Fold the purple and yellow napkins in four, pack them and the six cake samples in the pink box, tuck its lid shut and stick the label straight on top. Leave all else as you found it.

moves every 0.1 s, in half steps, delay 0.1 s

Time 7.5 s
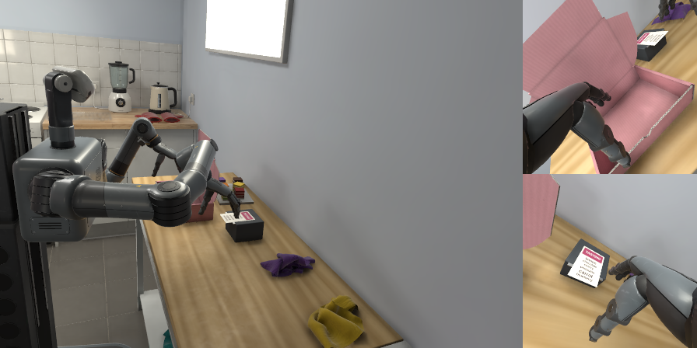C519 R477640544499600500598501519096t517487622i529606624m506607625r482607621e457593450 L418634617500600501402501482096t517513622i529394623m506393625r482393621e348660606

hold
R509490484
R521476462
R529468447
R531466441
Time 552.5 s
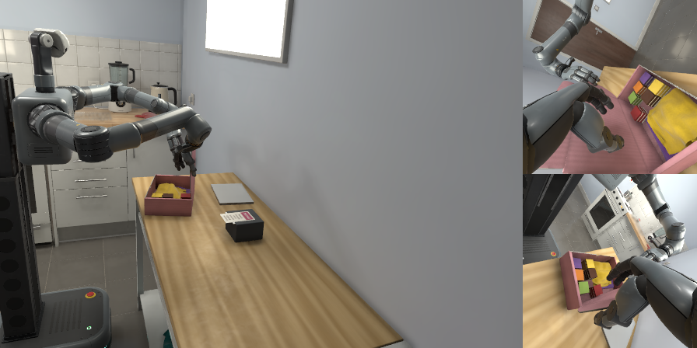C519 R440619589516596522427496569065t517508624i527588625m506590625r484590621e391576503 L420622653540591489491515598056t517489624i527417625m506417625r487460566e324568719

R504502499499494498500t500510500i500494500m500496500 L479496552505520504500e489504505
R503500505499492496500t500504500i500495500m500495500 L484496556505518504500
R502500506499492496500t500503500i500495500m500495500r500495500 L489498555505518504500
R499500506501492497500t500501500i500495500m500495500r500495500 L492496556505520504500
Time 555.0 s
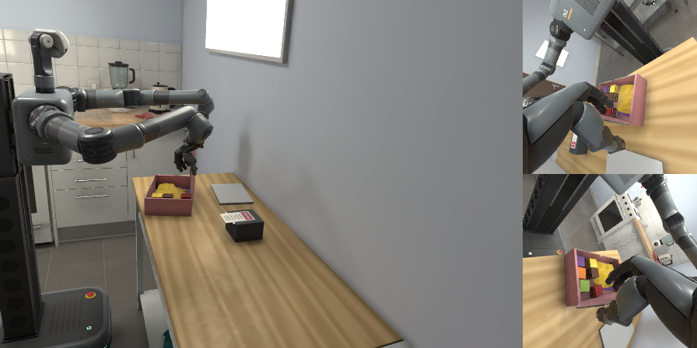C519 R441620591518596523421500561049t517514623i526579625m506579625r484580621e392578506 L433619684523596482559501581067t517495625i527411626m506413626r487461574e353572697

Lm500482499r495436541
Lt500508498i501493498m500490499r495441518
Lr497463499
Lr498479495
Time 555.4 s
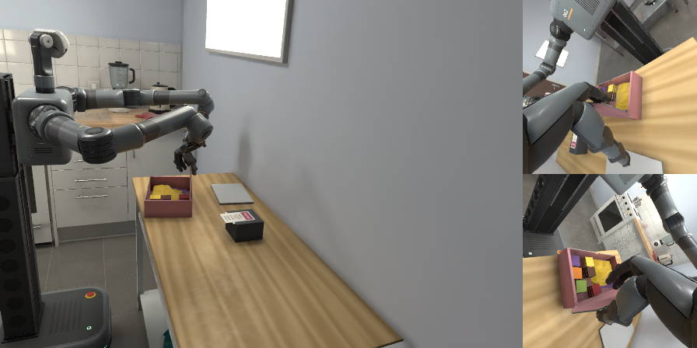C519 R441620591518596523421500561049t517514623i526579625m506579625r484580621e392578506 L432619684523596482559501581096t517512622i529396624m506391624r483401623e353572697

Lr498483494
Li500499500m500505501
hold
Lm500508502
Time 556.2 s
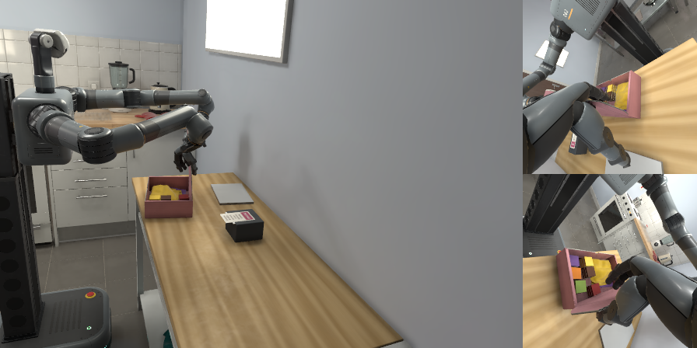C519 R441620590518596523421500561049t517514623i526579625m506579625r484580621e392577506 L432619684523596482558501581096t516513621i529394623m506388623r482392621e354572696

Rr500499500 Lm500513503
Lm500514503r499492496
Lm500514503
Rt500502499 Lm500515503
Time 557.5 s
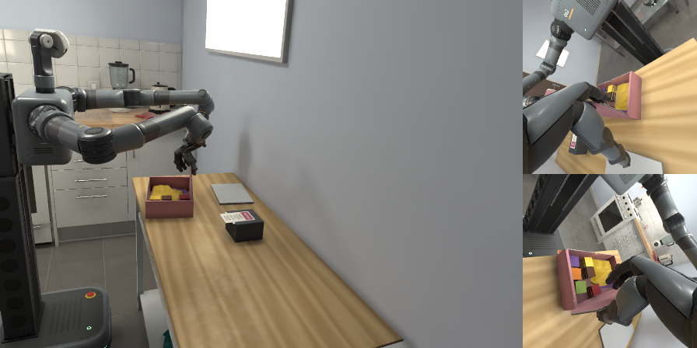C519 R441620591518596523421500561048t517515623i526579625m506579625r485579620e392577506 L432619684523596482558501581096t516513622i529394623m506391624r482394622e354572696

Lm500518502
hold
Rr500500501 Lm500519502r499488495
hold
hold
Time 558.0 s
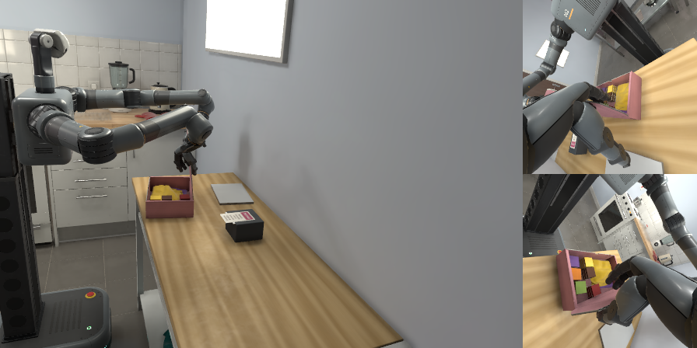C519 R441620591518596523421500561049t517514623i526579625m506579625r485579620e392577506 L432619684523596482558502581096t516513622i529394623m506391624r482394622e354572696

Lm500519502
Lr499487495
Lm500520502
Rr500499500 Lr499487494
Rt500500501
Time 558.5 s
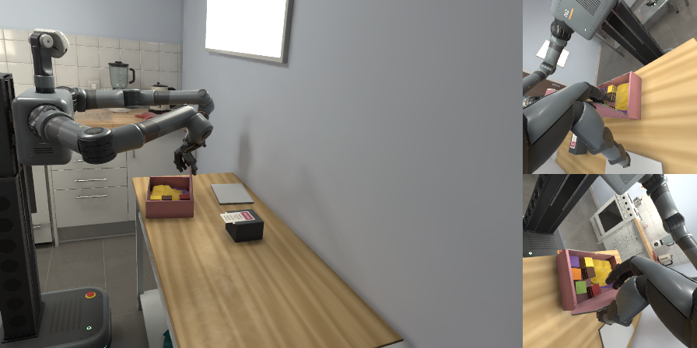C519 R441620591518596523421500561049t517514623i526579625m506579625r484580621e392577506 L432619684523596482558502581096t516513622i529394623m506392624r482393622e354572696

hold
Lm500520501
hold
Lm500521501
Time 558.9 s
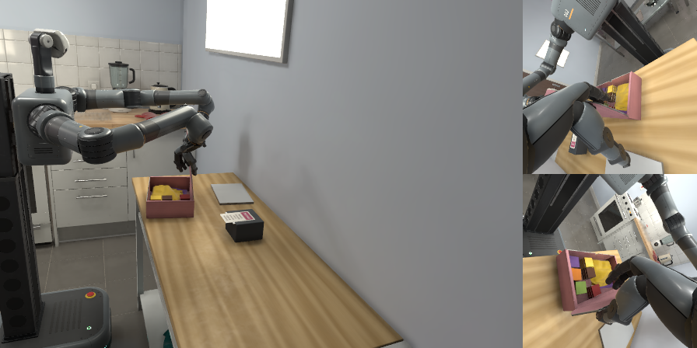C519 R441620591518596523421500561050t517513624i526579625m506579625r485580621e392577506 L432619684523596482558502581096t516513622i529394623m506392624r482394621e354572696

hold
Rt501501499r500499499
Rt501502499
Lr499486494
hold
Rr500499500
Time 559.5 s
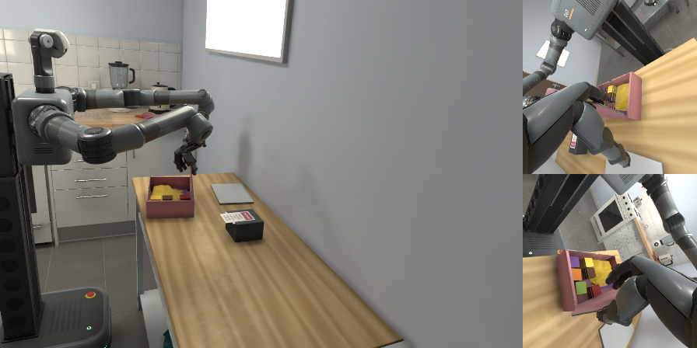C519 R441620591518596523421500561048t517515623i526579625m506579625r484580621e392577506 L432619684522596482558502581096t516513622i529394623m506393624r482394621e354572696

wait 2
Lr499486494
Lm500521502r499485494
Rt500500501
Rr500499501
Lr499487493
hold
Rt500500499
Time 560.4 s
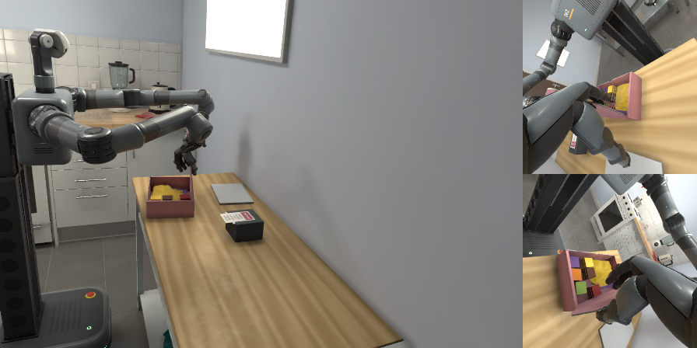C519 R441620591518596523421500561049t517514624i526579625m506579625r484580621e392577506 L432619684522596482558502581096t516513622i529394623m506393624r482393621e354572696

hold
hold
Rr500499499
hold
Rt500501500
Lr499485494
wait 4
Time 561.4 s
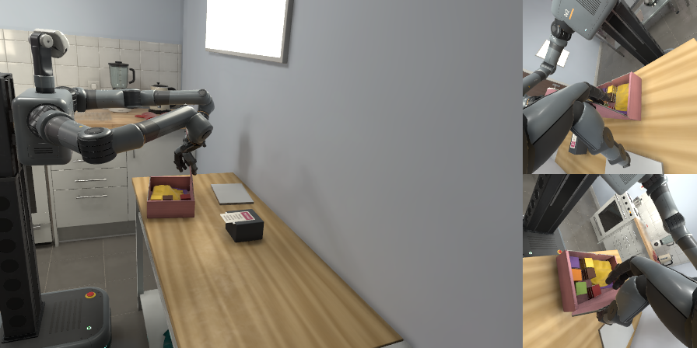C519 R441620591518596523421500561049t517514624i526579625m506579625r484579621e392577505 L432619684522596482558502581096t516513622i529394623m506393624r482393621e354572696

Rr500499500
hold
Rt501501501 Lr499487494
hold
hold
Lm500522501r499487495
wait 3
Lr499488494
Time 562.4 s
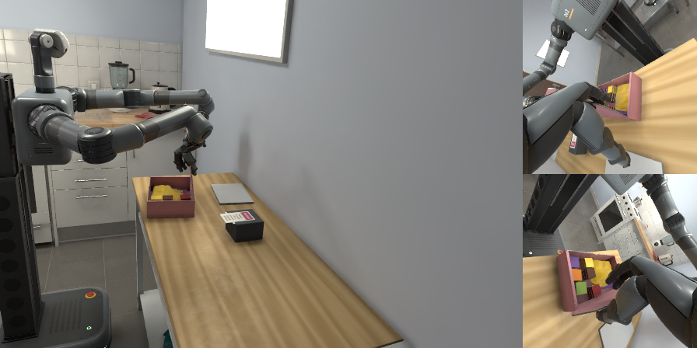C519 R441620591518596523421500561049t517514624i526579625m506579625r484580621e392577506 L432619684523596482558502581096t516513622i529394623m506393624r482393621e354572696

Rt500500499
Lm500521502
Lr499488494
Lt500498501i500502501m500523501r499490495
Rr500499501 L499494503
L499490506
L500484507r499489495
L498482508m500522500
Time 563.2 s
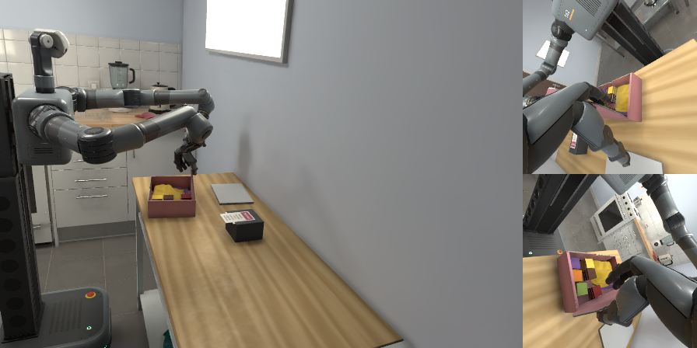C519 R441620591518596523421500561049t517514623i526579625m506579625r485579622e392577506 L432618684522596482558502581096t517511622i529395624m506395625r482395621e354571696

Rr500500499 L497480509
Rr500501499 L497478509i500501500m500522500r499488495
L497478509m500521500
L496478508i500502501m500511501r499495498
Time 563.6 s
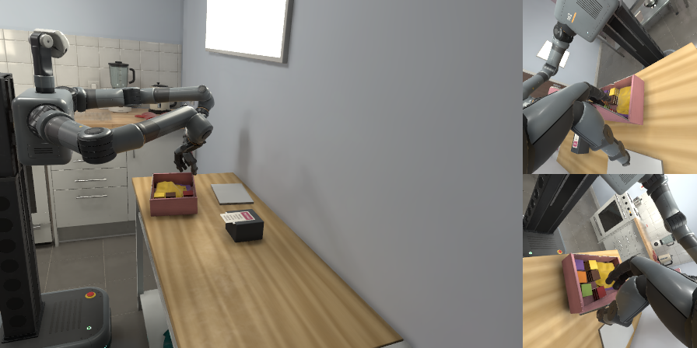C519 R441620591518596523421500561049t517514623i526579625m506579625r485579621e392577505 L432614686523596482558502581096t517511623i529396624m506397625r482396621e353570696

L493478507t500499500i500500501m500508500
L492476506t500498501i500501501m500504500r500499499e488484511
Rt500500501 L489476502t500497501i500504501m500502500r500505500
L489478498499502498500t500494501i500502500m500501500r500503500
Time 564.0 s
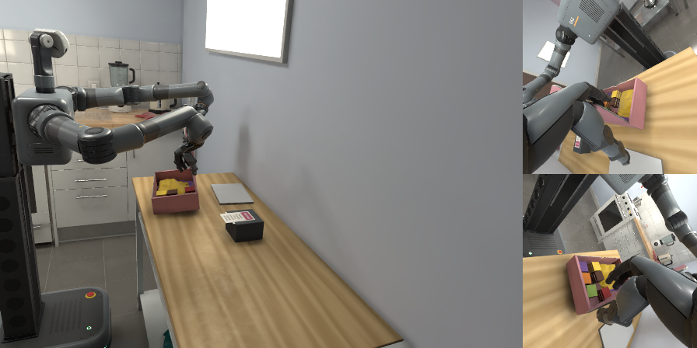C519 R441620591518596523421500561049t517514623i526579625m506579625r484580621e392577506 L431610687523596482558501581096t517510623i529397625m506398625r482397621e352567698

L490484492499506498500t500495501i500504500m500500499r500504500
Rt500501500 L493488486499510498500t500495500i500503500m500500499r500504500
L496494479500510500500t500496500i500504500m500501500r500505500
L496500476500508500500i500504500m500501501r500504500
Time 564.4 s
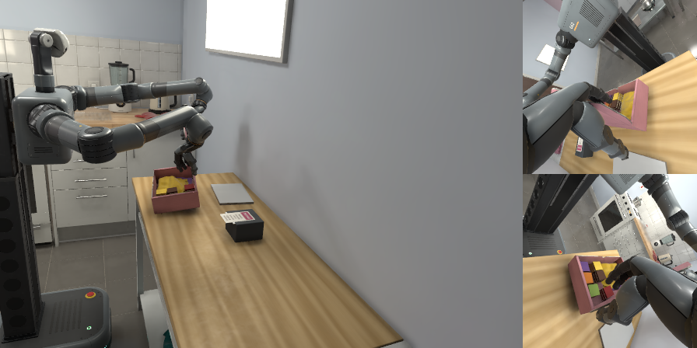C519 R441620591518596523421500561050t516513624i526579625m506579625r484580621e392577506 L429606686523595481561501579088t517504624i528402625m506397624r483404621e350566700

Rt501501499r500499500 L495502474500508500500t500496500r500503500
Rt501501499 L496504476498508501500i500503500r500504500
L497504478500506500500t500497500i500504500m500501500
L497504478500506500500t500497500i499506500m500500499r500504500
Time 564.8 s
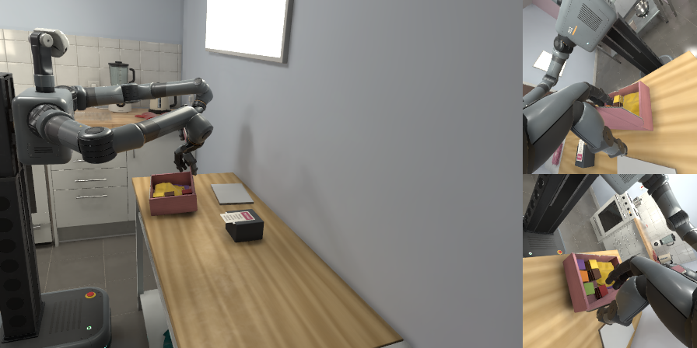C519 R441620591518596523421500561049t517514623i526579625m506579625r484580621e392577506 L428607681521596480566501575082t517499624i528406625m506397625r484411621e351566699

L497504478500506500500t500497500i500504500m500499500
L497504478500506500500t500494500i500503500m500499500r500504500
Rt501502501 L499502481500506500500t500497500i500499500m500500501
L499502484t500497500m500501500r500502499
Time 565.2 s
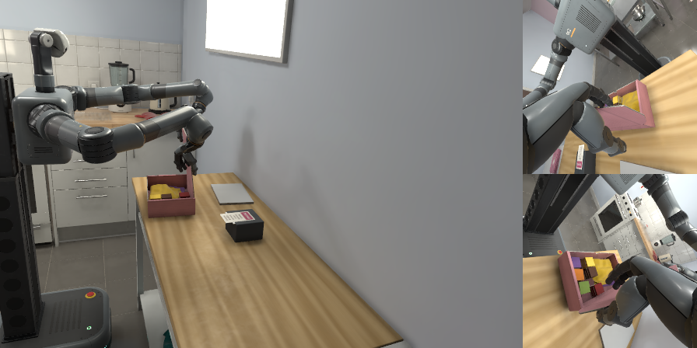C519 R441620591518596523421500561049t517513623i526579625m506579625r485579621e392577506 L427608676520596479569501572076t517496624i527411625m506396624r484416622e352567699

Rr500500501 L498502487502504499500t500497500m500501500
L498500489i500499500m500499500
Rt500503500 Lt500497500m500499500r500499500
Lt500497500
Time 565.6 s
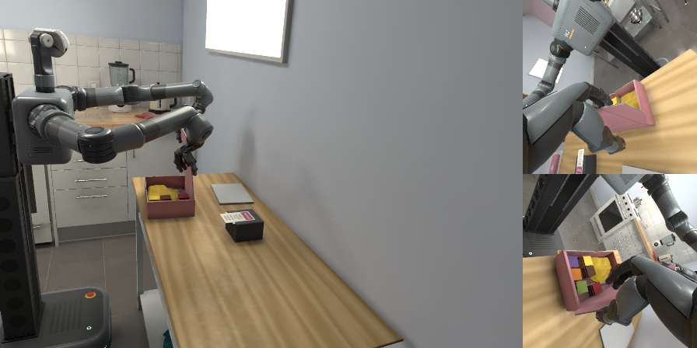C519 R441620590518596523421500561050t517513624i526579625m506579625r485579622e392577506 L427608674520596479572501570073t517492624i528408625m506396625r484420621e352567698

L501500497500500500500i500499500
Rr500500499 Lt499500500i500501500m500501500r499488500
Lt500492499i500506500m500503500
Lt501483498i499512501m500506501r499489500
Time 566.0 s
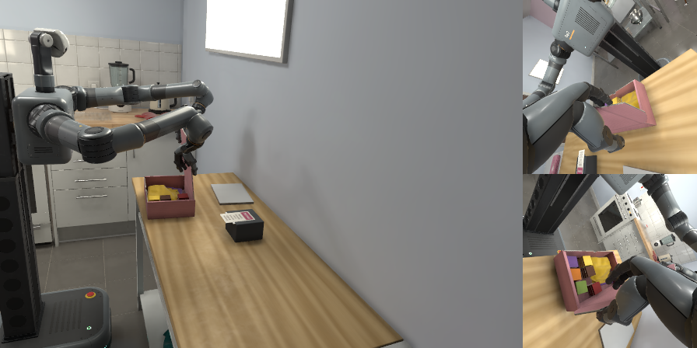C519 R441620590518596523421500561049t516514624i526579625m506579625r485579621e392577506 L427608673519596478572501570072t517490624i528407625m506395625r484415621e352568698

Lt502476496i499516500m500509501
Rt501503499
Rr500499500 Lt501484496i499517498m500513500r500498499
Li499516498m500514499r500502499
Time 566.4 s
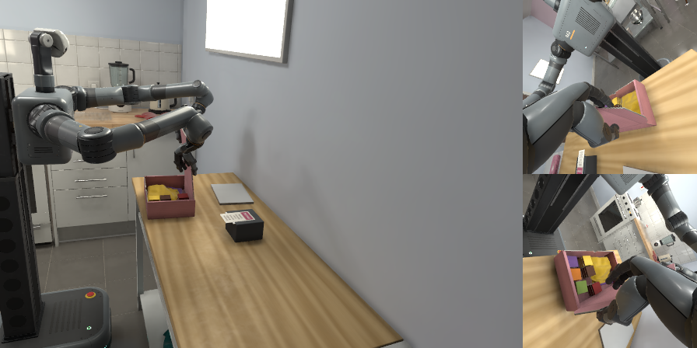C519 R441620590518596523421500561049t517514623i526579625m506579625r484580621e392577505 L427608673519596478572502570044t519467620i527415625m506399625r484414622e352568698

Rt501503500 Lt500496499m500514499r500503499
Lt498526504i500498500m500516499r500501499
Lm500517500
Rr500501500 Li501493501m500519499
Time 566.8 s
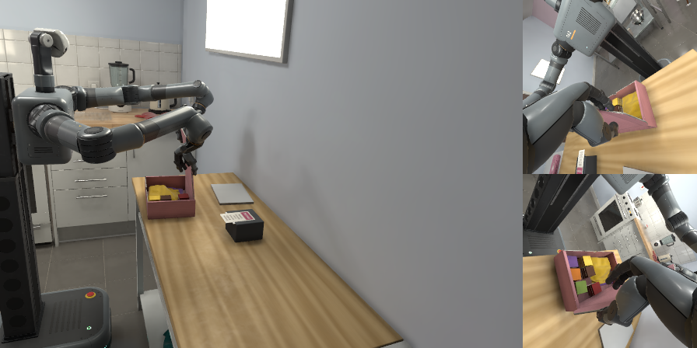C519 R441620590518595524421500561049t517514623i526579625m506579625r485579621e392577505 L427608673519596478571503570042t518472622i526422624m506406625r485422621e352568698

Lt499510501m500521498r500495500
Li500499500m500523497r499494500
Li500501500m500525497r499492500
Li500502500m500526496r499491499
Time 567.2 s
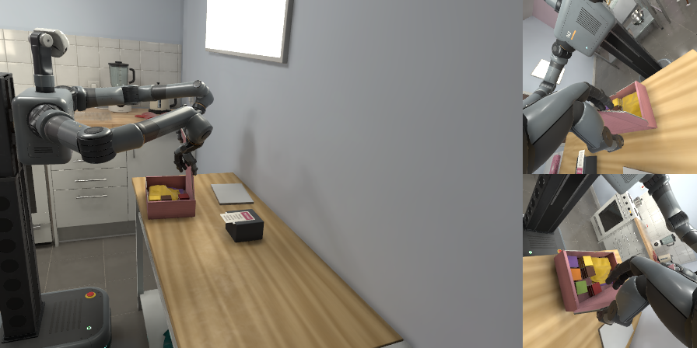C519 R441620590519595524421500561049t516514623i526579625m506579625r484580621e392577505 L427608673518596477571503570059t517488624i527417625m506409625r485424621e353568698

Li500501500m500526495r499490499
Rt502503501 Lm500526494r499488499
Lm500514496r499489500
Lm500491503
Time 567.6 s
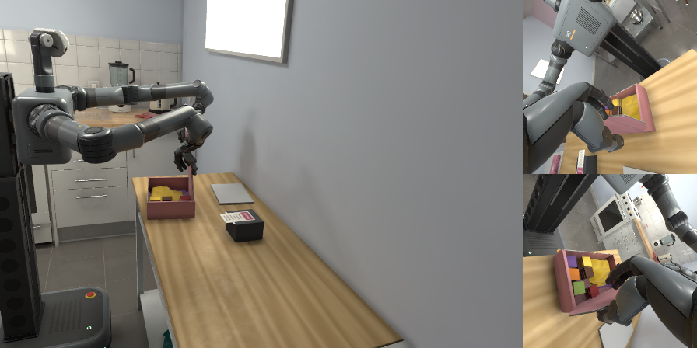C519 R441620591518595524421500561048t517515624i526579625m506579625r484580621e392577505 L427608673519596478572502570046t516488624i527418625m506435621r484417620e352568698

Rt501502500 Lm500484504
Lm500485504
Rr500499500 Lm500492501r500496501
Lr500497501
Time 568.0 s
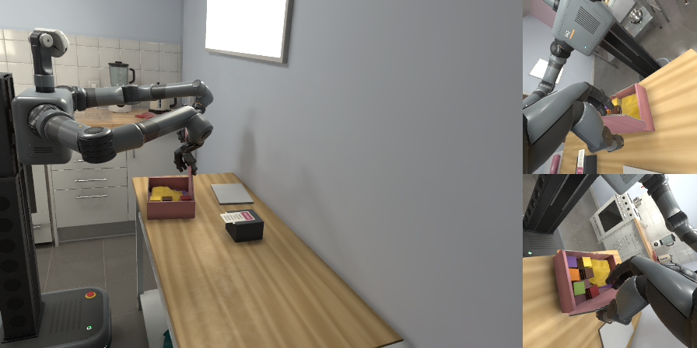C519 R441620591518596523421500561048t517515624i526579625m506579625r484580621e392577505 L427608673520596478572501570053t517488624i527418625m506420625r484416620e352567698

hold
Rt500501499 Lr500498501
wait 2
Rt500501500 Lr500498500
hold
Lr500499500
Lt500501500i500499500m500499500r500498500
Rt501501500 L497500502
L493500504t500502500i500498500m500498500r500496500e493490507
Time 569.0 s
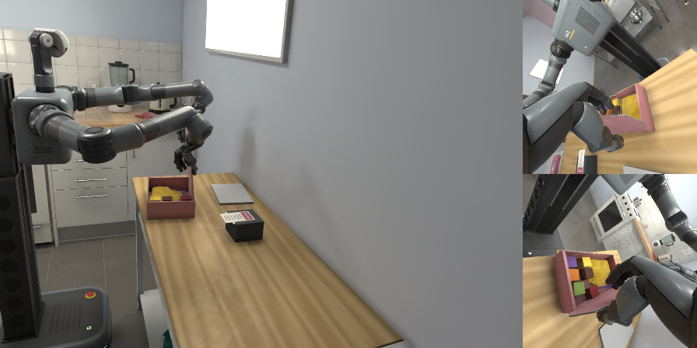C519 R441620591518596523421500561048t517515623i526579625m506579625r485579621e392577506 L427608673520596478572501570054t516488624i527418625m506418625r484417621e352567698

L490498507m500498500e488490511
L487496506500500500500t500503500i500498500m500497500r500495500e487500513
L485498503r500497500e488504515
L485502496i500498500m500498500r500499500e486498514
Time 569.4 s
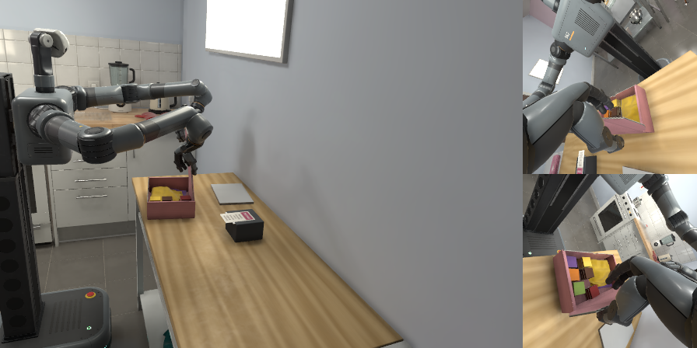C519 R441620591518596523421500561048t517515623i526579625m506579625r485579621e392577506 L425608674520596478572501570058t516490624i527416625m506416625r484414621e350567700

L486504490r500501500e487504513
Rr500501500 L489506488i500500499m500501500r500502500e489504509
L493512490500502500500m500501500
Rt501500501 L496516491i500499500m500501500r500503500
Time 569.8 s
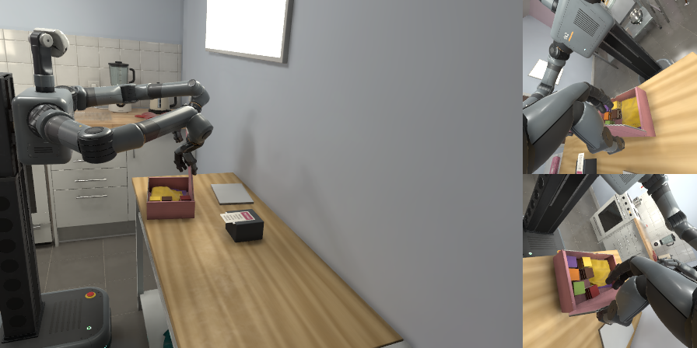C519 R441620591518596523421500561049t517514623i526579625m506579625r485579621e392577506 L422609672520596478572501570061t516492624i527415625m506415624r484413621e348567703

L499518491500504500500t501495500i500502501m500501500r500502500
L502520496t501500500i500501500m500500501r500502500
Rr500499500 L503518498500502500500t501496500i500504500m500501500
L503518498t500499500i500501500m500502500r500501500
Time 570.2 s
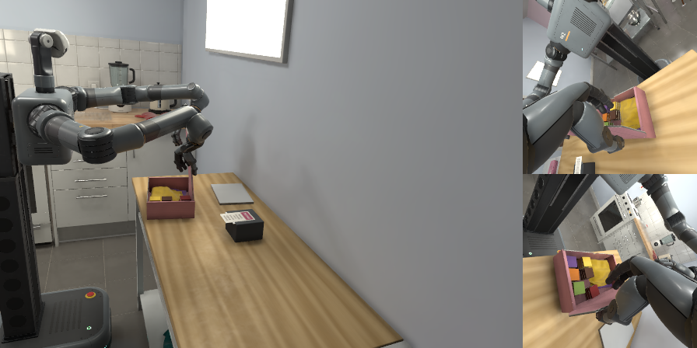C519 R441620590518596523421500561050t517513624i526579625m506579625r484580621e392577506 L422612671519596478573501568057t517490624i527416625m506416625r484416621e348569703

Rt500502500 L503518498t500496500i500501500r500501500
Rt500502499 L503516498t499500500m500501500r500501500
L502514499r500501500
Rt501502499 L502512499t500501500m500501500r500501500
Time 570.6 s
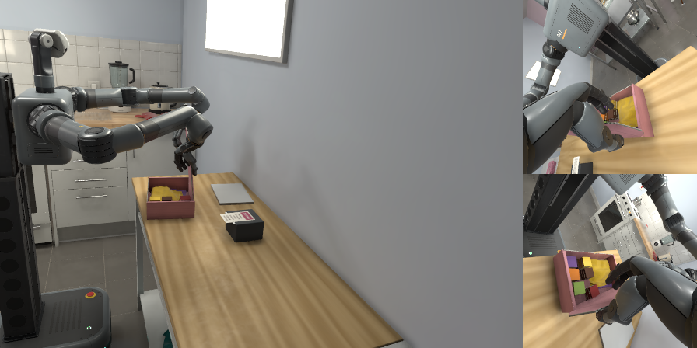C519 R441620590518596523421500561049t517514624i526579625m506579625r484579621e392577506 L423616670519596478573501568054t517487624i527418625m506417625r484417621e349571702

L503510501
L501506502
L500502500
hold
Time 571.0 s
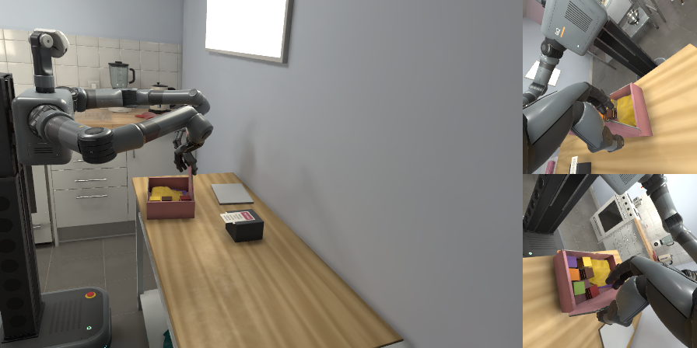C519 R441620591518596523421500561048t517515623i526579625m506579625r485579621e392577506 L424619670519596478573501568054t517488624i527418625m506418625r484418621e349572702

hold
Ri500499500m500499500 Li500501500m500501500
R499500496500498500500 L498500497500492500500t500497500i500502500r500501500
R502500492500496500500r500498500 L497500495500484500500t500493500i500504500m500502500r500503500
R501500490500494500500t500501501r500499500 L494500494500480500500t500499500i500501500m500501500
R499498488500494500500i500499500r500498500 L496502493500480500500t500495500i500504500m500503500r500503500
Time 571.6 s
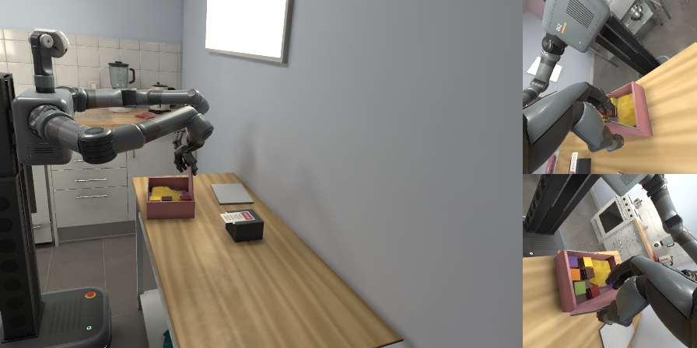C519 R441620590517596524420500560047t517515623i526578625m506579625r485579621e392577506 L424619670520596479569501572050t517486624i527420625m506419625r484418621e348572703

R499498488500494500500t500505500i500497500m500498500r501494500 L496502493500480500500t500501500i500501500m500502500e483494518
R502500489500494500500t500501500i500499500m500499500r500498500 L496500493500482500500t500499500i500502500m500503500r500502500
R501500490500496500500t500501500m500499500r500501500 L496498493500482500500t500497500i500502500
R499500491500496500500t501500500m500499500r500502500 L496500493500480500500t500501500i500501500m500501500r500502500
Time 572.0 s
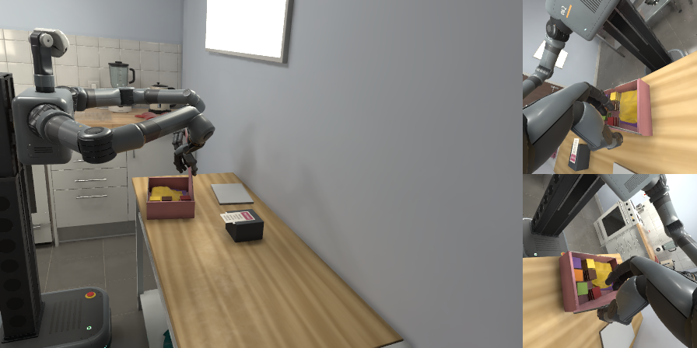C519 R441620587516596524417500556044t516517624i526577625m506577625r485575621e392577506 L423619668523596483558501582046t517484624i526422625m506422625r485421621e344571707

R498500494500502500500 L496500493500482500500t500496500i500502500m500501500
R497500499500510500500i500499500r500499500 L495500496500482500500t500499500i500501500r500503500
R496500501500514500500 L495500496500484500500t500499500r500501500
R496500501500514500500t500501500r500498500 L494498499499484498500m500501500
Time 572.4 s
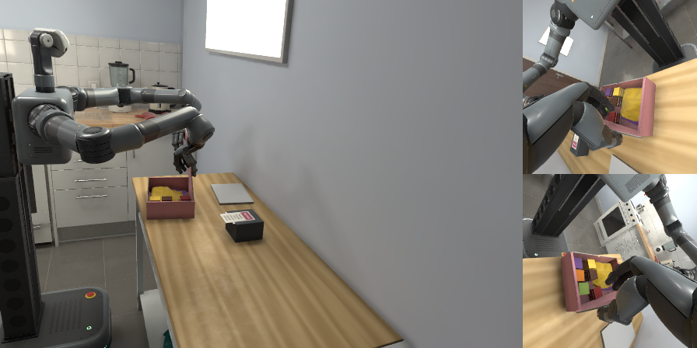C519 R441620586517596524418500558044t517516624i526577625m506577625r485577621e391577504 L422619667525596487545500589042t517482624i526424625m506423625r485423621e340571711

R496498501500514500500r500499500 L494498499497484499500
R496498501500514500500i500499500 L495498496498482501500
R496500501500514500500t501506500i500497500m500499500 L495500496500482500500r500502500e483490511
R494500502500516500500t502510499i500495499m500497499 L495500496500484500500r500501500
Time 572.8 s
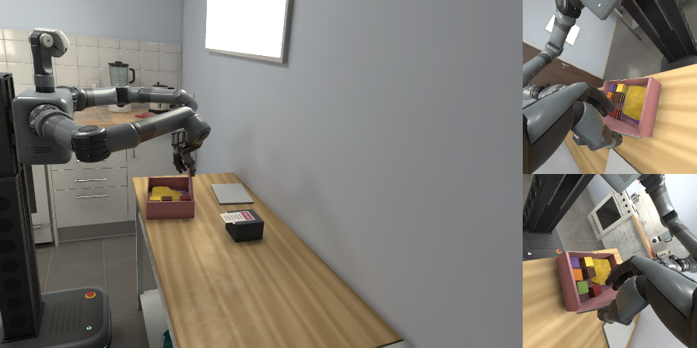C519 R441620586519596522425500566044t516516624i526576625m506577625r485576621e389576502 L421619667527596490534501594043t516483624i526424625m506424625r485423621e336571713

R494498502500516500500i500495499 L494498494500484500500t501498500i500501500m500501500r500503500
R495498503500516500500m500497500 L494498494500484500500t501499500i500501500r500501500
R495500503500516500500t501506499r500499500 L497500495500484500500t501494500i500502500r500501500
R494500502500516500500t501504499 L497500495500482500500t501490498i500504499m500502499r500502499
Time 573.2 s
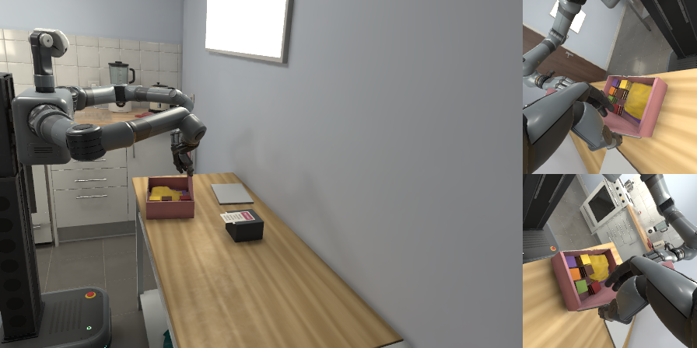C519 R440620587521596520433500574036t516520623i526571624m506574624r485577621e387574499 L420619666528596493522500597043t516484624i526425625m506425625r485424621e332569715

R494498502500516500500t501503500i500501501 L496500493500482500500t502485498i500506499m500503499
R495498503500518500500t501501500i500502501r500497500 L494500492500480500500
R496498505500518500500t501501500m500501500 L496498491500480500500
R493500504500518500500i500499500m500499500 L496498491500480500500i500503500m500503500r500501500
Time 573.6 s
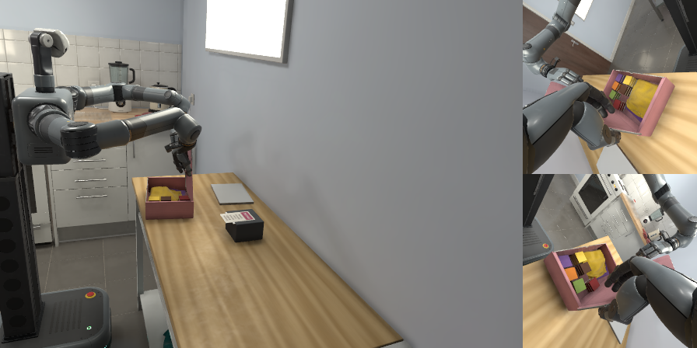C519 R439620587523596517442500582037t515519624i526572625m506573624r485577621e384572497 L420620665528596497509500600032t516477623i526430624m506427624r485424621e329568717

R495500503500518500500i500500499m500500501r500497500 L496498491500480500500t501495499i500502500e484484506
R495500503500518500500t502504500i500501500m500499500r500496500 L496498491500482500500t501497499i500500501
Ri500501500 L497498492500490500500t501499500i500498501m500500501
Rt503505500 L498500497t501500500
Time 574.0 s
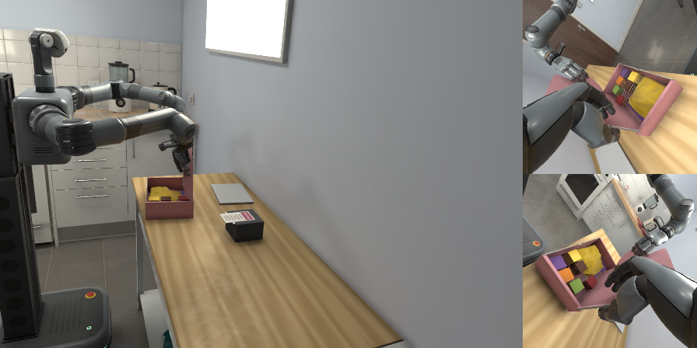C519 R438620588525596514453500588038t515518624i526572624m506573625r485574621e382570495 L419620663528596502494500600028t516475623i525432624m506430624r485424621e326565718

Rr500497499 Lt501500500i500498500
Rt503505500m500501500 Lt501500500m500499500
Lt501500500
Rt503505500 Lt501500500i500499500
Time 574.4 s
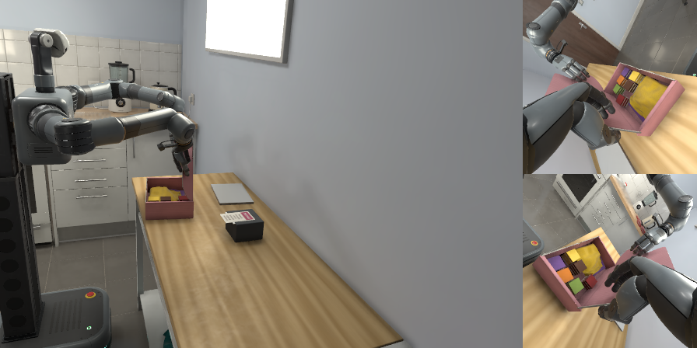C519 R438620588525596513454500589036t516520624i526573625m506572624r485573621e382569495 L419620663528596502493500600032t516477623i526430625m506429625r485424621e326565718

hold
R501500502500504500500i500499500m500499500r500496500 L502500499500496500500i500499500
R504500502500510500500t503505499 L502500496500490500500t501499500r500501500
R504500502500512500500t501503499i500499500r500497500 L503500493500486500500r500503500
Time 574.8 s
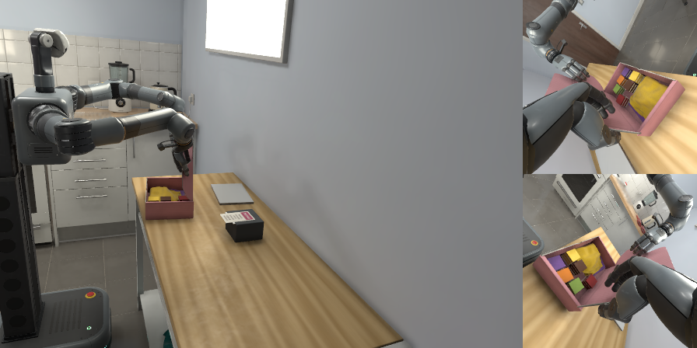C519 R438620588526596513455500589035t517521624i526573625m506573625r485573621e382569495 L419620663528596502492500600034t515479623i526429625m506429625r485425621e326565718

R506500501500512500500 L503500493500486500500r500503500
R507500503502512499500i500499500m500499500e497486499 L504500492500486500500t502497500i500501500m500501500r500505500
R507500503502512499500t501502500r500496499 L504500492500486500500t502493499i500503499m500502499r501508500
R506500501500512500500t501506500i500497500r501493500 L504500492500488500500t502488498i500506499m500503499
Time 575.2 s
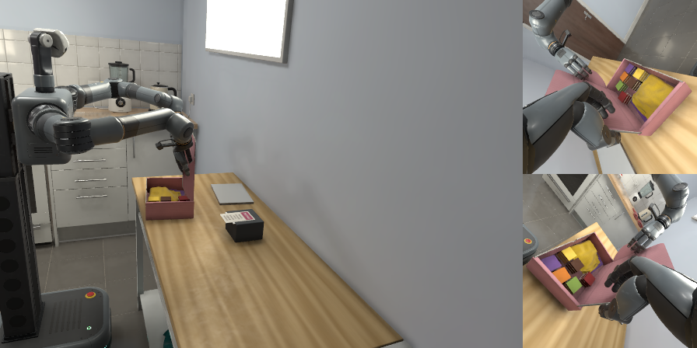C519 R439620589527596511462500592034t516521623i526572625m506572625r485573621e381568495 L419620662528596505482500598035t515480623i526429625m506429625r485427621e325564719

R506500501500512500500t502510498i500496499m500498499 L504500492499488498500t502487498i500506499m500503499
R508500504500512500500t502515497i499493498m500497499 L506500491499484498500t502486497i500505499m500503499
R511502505500512500500t502512497i500495499r500498499 L508500490500482500500t502490498
R512500507500512500500t502511498i500496500m500497500r500498499 L508500487500482500500t502491498i500503500m500503500r500503500
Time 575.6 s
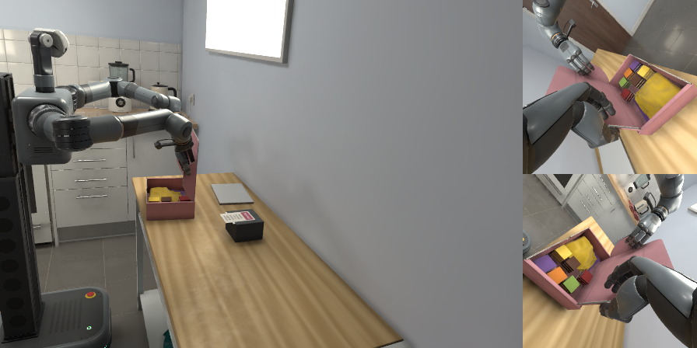C519 R440620589528596508470500595026t516526623i525567624m506570624r486567622e381567495 L420620661528596508472500596022t516472622i525435623m506432623r486434621e325563719

R512500507500514500500t501507499 L508500487500482500500t500507502i500496502m500498502r500497500
R512500507500514500500t501507499i500498500m500497500r500497500 L508500487500480500500t500505502r500500501
R512500507500512500500t501505500r500496500 L508500487500480500500t500507502m500498501r500497500e508488494
R513502506502512499500t501503500r500496500 L508500487500480500500t501500500i500499500m500501500e510488493
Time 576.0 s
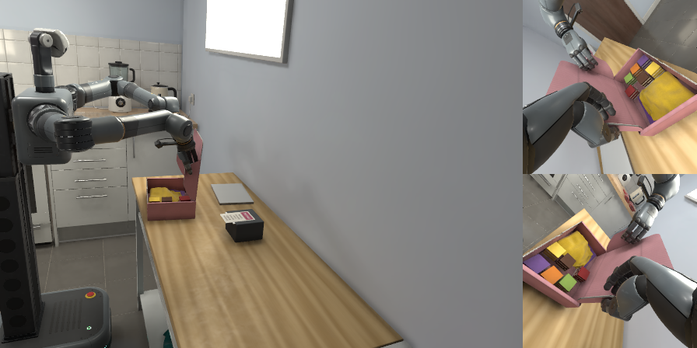C519 R443620590528596505479501598017t517532622i525563624m506567624r486566621e382568495 L422620659526596512458499591026t516475623i525433625m506432625r486433621e326561718

R516502506502514499500t501501500r500498500 L512500485500480500500t501497500i500501500r500499500e510490493
R516502506500514500500t501501500i500501501 L514500486500478500500t501493499i500502499r500504500
R518502505500514500500t501499500i500502501m500500501r500501500 L514500486499478498500t502490498i500504499m500501499r500505500
R518502505500514500500t501497501i500503501r500502500 L514500486499478498500t502485497i500506499m500502499
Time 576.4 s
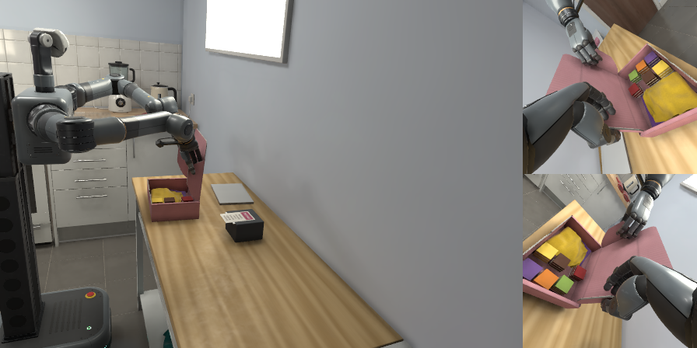C519 R446620591529596503488500599017t516531623i525563624m506565624r486564621e383568496 L424619656523596517444499583028t515477624i525433625m506433625r486434621e328559716

R518500505500514500500r500502500 L514500486500478500500t503483496i499507499m500503499
R514500507500510500500i500501500r500503500 L513500487500482500500t502485496i500506498m500503499r500501500
R512500507 L510500486500490500500t502490497i500504499m500503499r500502500
R507500507t502502500r500503500 L509500489t500508502i500494501m500499501r500497500
